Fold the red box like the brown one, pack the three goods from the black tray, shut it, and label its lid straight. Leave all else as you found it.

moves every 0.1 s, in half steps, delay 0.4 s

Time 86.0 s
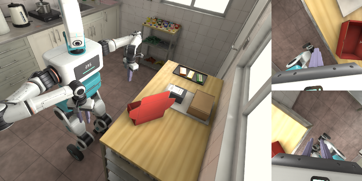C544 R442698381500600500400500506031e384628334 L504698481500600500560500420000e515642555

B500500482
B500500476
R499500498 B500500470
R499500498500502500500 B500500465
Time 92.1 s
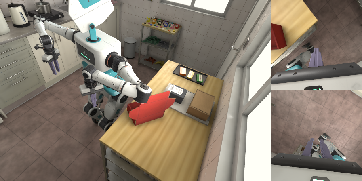C544 R364698494500600500524500597031e327628559 L451698415500600500411500455000e522642392

hold
B500500500
B499500501
B497500500
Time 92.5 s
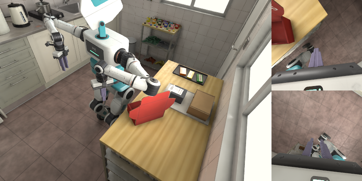C544 R375698506500600500523500597031e338628570 L463698427500600500411500455000e534642405

B496500500
B495500500
B495500500
B494500500
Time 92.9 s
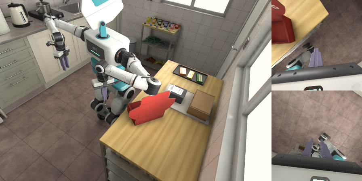C544 R376698506500600500523500597031e339628571 L464698428500600500411500455000e535642405

B493500500
B492500501
B492500501
B492500500
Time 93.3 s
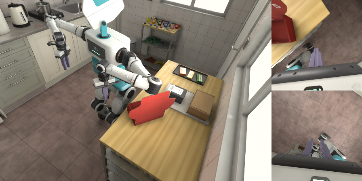C544 R377698508500600500523500597031e340628573 L465698429500600500411500455000e536642407

B491500500
B490500500
B490500500
B490500500
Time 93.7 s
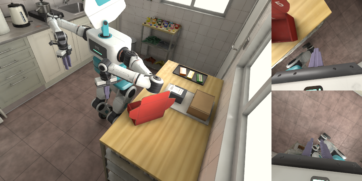C544 R380698510500600500523500597031e342628575 L467698432500600500411500454000e538642409

B490500501
B490500501
B489500500
B489500500
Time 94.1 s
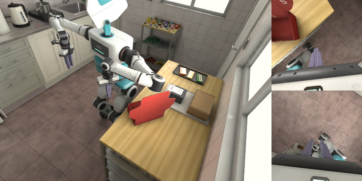C544 R383698513500600500523500597031e345628578 L470698435500600500411500454000e541642412

B490500501
B490500501
B490500500
B490500500
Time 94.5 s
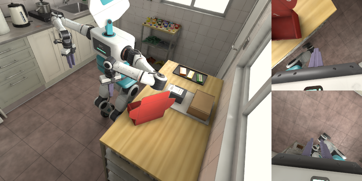C544 R386698516500600500523500597031e348628581 L474698438500600500411500454000e544642416

B491500500
B492500500
B492500500
B493499501
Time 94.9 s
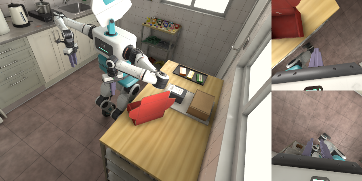C544 R389698520500600500523500597031e351628584 L477698442500600500411500454000e548642419

B493500501
B494500500
B495500500
B496500500
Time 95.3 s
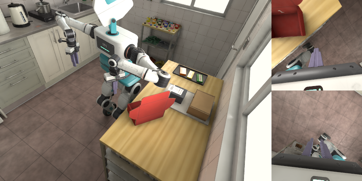C544 R391698522500600500523500597031e354628587 L479698444500600500411500454000e550642422

B496500500
hold
B498500500
hold
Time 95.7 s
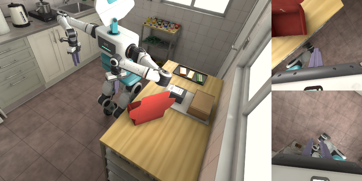C544 R393698524500600500523500597031e355628589 L481698447500600500411500454000e552642424

hold
hold
hold
hold
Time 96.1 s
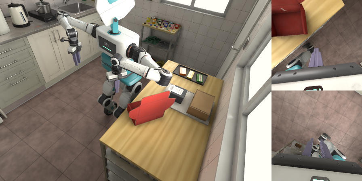C544 R394698525500600500523500597031e356628590 L482698447500600500411500454000e553642425

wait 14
B500500503
B500500509
B500500518
B500500527
B500500535
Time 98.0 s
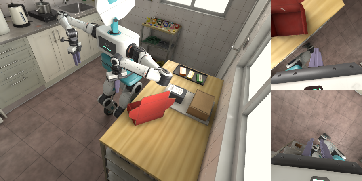C544 R394698525500600500522500597031e356628590 L482698448500600500411500454000e553642425

B500500542
R502500499 L503500501 B500500550
B500500556
B500500562
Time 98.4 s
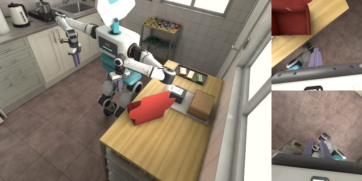C544 R396698520500600500516500599031e354628583 L489698448500600500414500448000e559642429

R499500498 B500500567
B500500572
B500500575
B500500578
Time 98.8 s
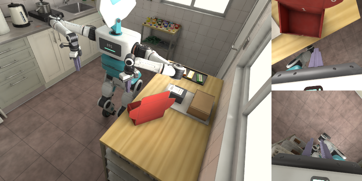C544 R401698506500600500500500600031e350628563 L504698450500600500424500435000e576642442

B500500579
B500500580
B500500580
B500500579
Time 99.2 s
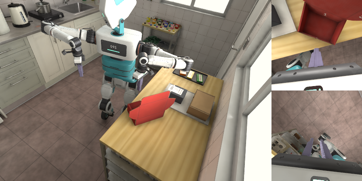C544 R412698488500600501478499597031e349628534 L525698457500600500440500420000e596642465

B500500577
B500500574
B500500570
B500500566
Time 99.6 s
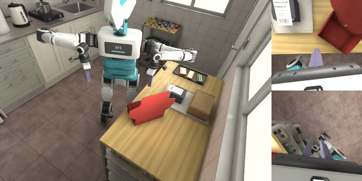C544 R428698472500600501454499589031e356628501 L546698470500600500462500407000e613642496

B500500561
B500500554
B500500547
B500500540
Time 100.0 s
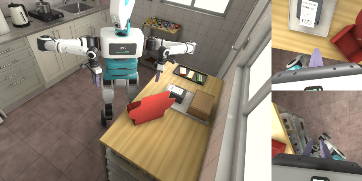C544 R446698462500600500435499576031e369628473 L561698486500600500484500401000e620642527

R498500501 B500500533
L499500498 B500500525
B500500516
B500500507
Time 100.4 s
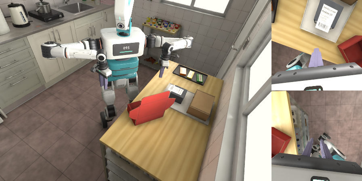C544 R460698457499600500424499565031e384628454 L569698500500600500500500400000e621642551

hold
hold
L519502514500490500540
L543506529500480500540
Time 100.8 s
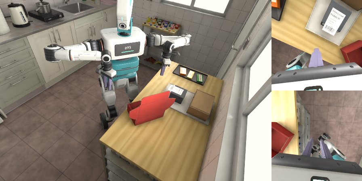C544 R466698456499600500420499559031e391628447 L572698506500600500507500400000e621642562

L570512547500468500540
L594514563500456500540
L604514570500452500540
L605516575502450499535
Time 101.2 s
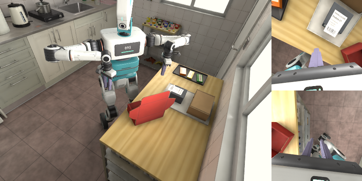C544 R465698456500600500420500560031e391628447 L575698508500600500512500401000e620643564

L601520577502450499500e440520597
L599524581501450497500
L595528586501450497500
L589530592502448499500
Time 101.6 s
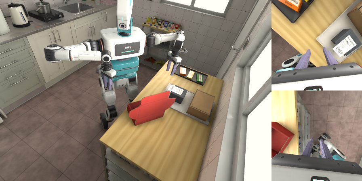C544 R466698456500600500420500560031e391628447 L595701522499600499544500410067e613647591

L588530590502448499500e449504550
L586532590501450497500e458510535
L580536589501452497500e464508529
L574540583501454497500e474500519
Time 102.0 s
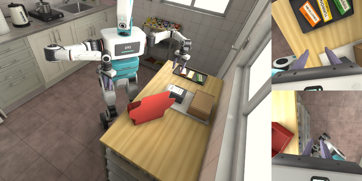C544 R465698456500600500420500560031e391628447 L619708543499600500578501438073e597650614

L555536565502466499500e484500513
L534524540502478499500e495500503
L517510518501488497500e495502503
L505504504
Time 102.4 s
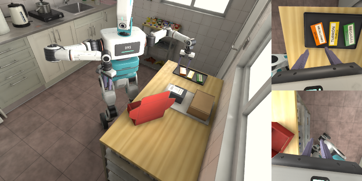C544 R466698456500600500420500560031e391627447 L635715561499600499594500467073e590651620

hold
hold
hold
hold
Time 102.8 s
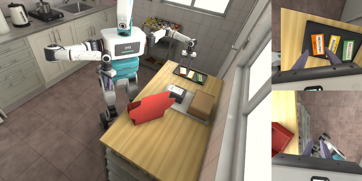C544 R466698456500600500420500560031e391628447 L641719569500600500598500481073e587651621

hold
L501498497
hold
L500500500
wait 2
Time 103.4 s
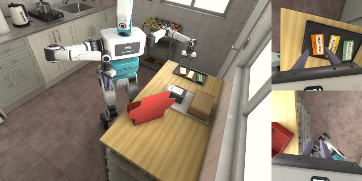C544 R466698456500600500420500560031e391628447 L641719568500600500598500481073e587652622

L504512507500502500507
L509526511500504500497
L513544513500506500500
L513554513500506500500
L508550509500504500500e506510494
L505538504500502500497
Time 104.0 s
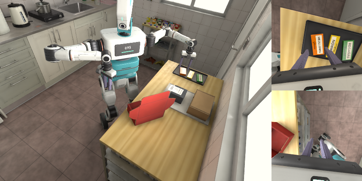C544 R465698456500600500420500560031e391628447 L641720569500600500598500480073e587651621

L502524499
L500512500500500500497
hold
L500500500500500500497
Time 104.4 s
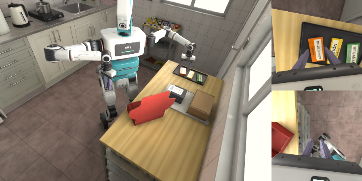C544 R466698456500600500420500560031e391627447 L644731571500600500597500477070e588652621

L500500500
L500500500501500497497
hold
L500500500500500500500
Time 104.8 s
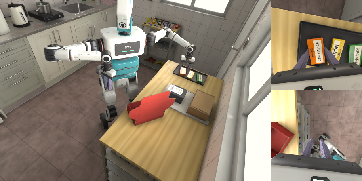C544 R466698456500600500420500560031e391627446 L644734571499600500597501476064e589653620

hold
hold
L500490500
L500474500
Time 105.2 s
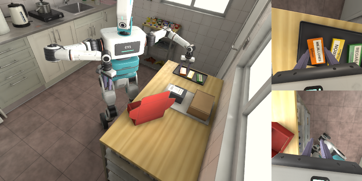C544 R465698456500600500420500560031e391627447 L644734571501600500597499476062e588653621

L496456493
R500500500 L489440483500504500500
L471436459500512500500e503498498
L454440434500518500500e512498492
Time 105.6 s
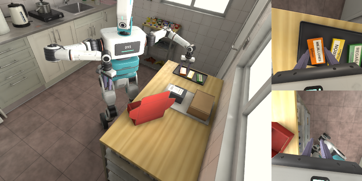C544 R466698456500600500420500560031e391627447 L644733571500600500597500476062e589652620

L443450413500522500500e526498481
L432462401501524502500e540496469
L431470395501524502500e551494457
L428474394499524503500e556496446
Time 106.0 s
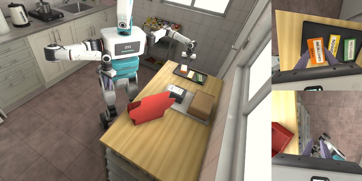C544 R466698456500600500420500560031e391627446 L641722567500600500596500472062e588651621

L429474393498526501500e559492437
L428476394498526501500e562488420
L427480393498526501500e564486408
L429484393498524501500
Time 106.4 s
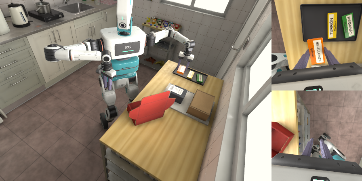C544 R466698456500600500420500560031e391627447 L627712546501600501590500456062e596650614

L428492394498524501500
L427496393498526501500
L427498393498526501500
L427498393498524501500e515480363
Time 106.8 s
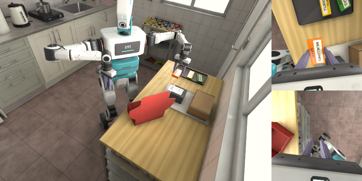C544 R466698456500600500420500560031e391627446 L611707522501600500579500439062e610648597

L427500393500524500500
L428498392498526501500
L427500390498526501500
L427500393498524501500
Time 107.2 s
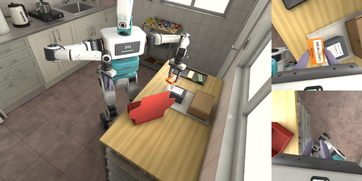C544 R466698456500600500420500560031e391627446 L592706495500600500564500423062e621643561

L427502400498520501500
L425506408497514499500
L423510416497508499500e443494406
L423512424e440498417
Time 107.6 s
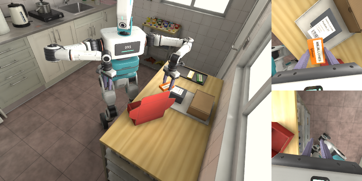C544 R466698456499600500420500560031e391627446 L578706474500600501550501414062e618641537

L424512425
L425514427
L427518433
L435524442
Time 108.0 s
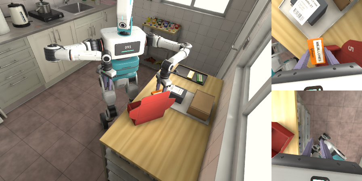C544 R466698456499600500420500560031e391627446 L561708454500600501540501408062e606641513

L454536459
L472550475
L490564488
L499572496498500501511
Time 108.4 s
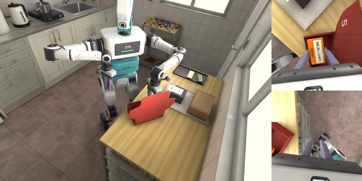C544 R466698456500600500420500560031e391627446 L544711438500600501540501408062e591642496

L502564499
L502550499
L500530500
L500512500
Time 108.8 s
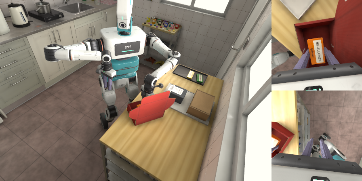C544 R466698456500600500420500559031e391627446 L536722432500600501540501408062e582648491

L501504502
hold
L500500500
hold
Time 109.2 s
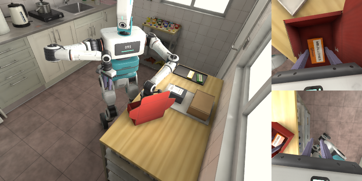C544 R466698456500600500420500560031e391627446 L536733432500600500540500408073e581654491

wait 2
L500482500
L500460500
L501436502
L505418504
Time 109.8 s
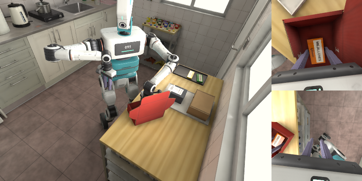C544 R466698456500600500420500560031e391627446 L536734432500600500540500408073e581654491

L520416520
L539426541
L566448560
L586466575
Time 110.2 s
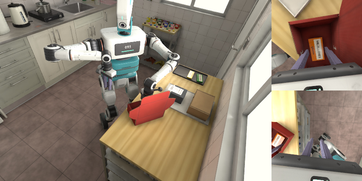C544 R466698456500600500420500560031e391627446 L536726432500600500540500408073e583650491

L597482582
L600490583502500499497e577492595
L600494583502496499500e567492602
L600496583503490501500
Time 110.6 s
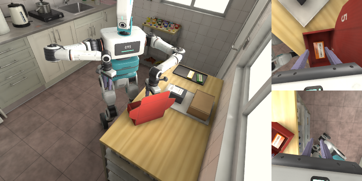C544 R466698456500600500420500560031e391627446 L545710440500600499540500408073e593642499

L603500583503484501500
L606500581502478499500
L604502582502476499500
L603502580502478499500
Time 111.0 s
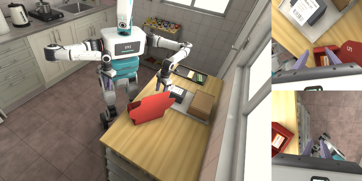C544 R466698456500600500420500560031e391627447 L567706458500600499541499409073e611640520

L603500580502478499500e507502605
L602500579503476501500
L602504579502476499500
L601508580502478499500
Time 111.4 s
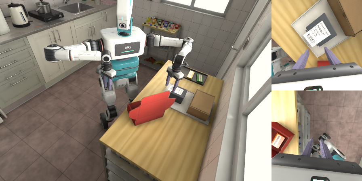C544 R466698456500600500420500560031e391627447 L592706479500600499556499417070e620643552

L601512580502478499500
L602518579502476499500
L602522579502476499500
L601522577499478498500
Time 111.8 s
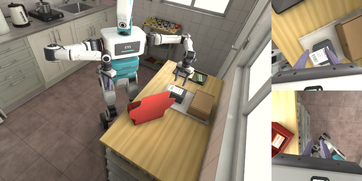C544 R466698456500600500420500560031e391627447 L612706494500600500568500427070e620644569

L601522577499478498500
L601520580502476499500
L600522578502476499500
L601522577501478497500
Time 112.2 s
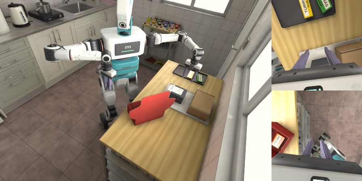C544 R466698456500600500420500560031e391627447 L635710512499600500580501440070e616646585

L601526577501478497500
L595530571501478497500
L579528558501482497500
L556524542502486499500
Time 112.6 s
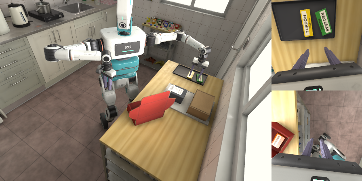C544 R466698456500600500420500560031e391627447 L657715530499600500590501456070e614646591

L530514521
L509504503501498497500
hold
hold
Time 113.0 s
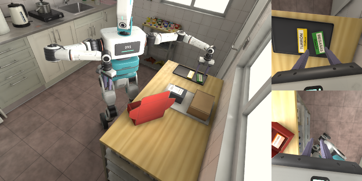C544 R466698456500600500420500560031e391627447 L678721546499600500596500471070e615647587

hold
hold
L499514498500500500497
L501530497
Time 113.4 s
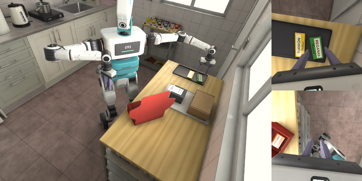C544 R466698456500600500420500560031e391627447 L681723549500600500597500474070e616647585

L501544497
L499548498500498500497
L498536501
L500520500500500500497
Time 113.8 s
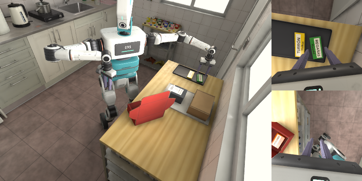C544 R466698456500600500420500560031e391627446 L681724549500600500597500474070e616647585

hold
L500502500500500500497
hold
L500502500500500500497
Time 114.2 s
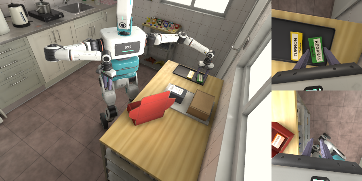C544 R466698456500600500420500559031e391627446 L681733548500600500597500475064e617648583

hold
L500500500500500500497
hold
hold
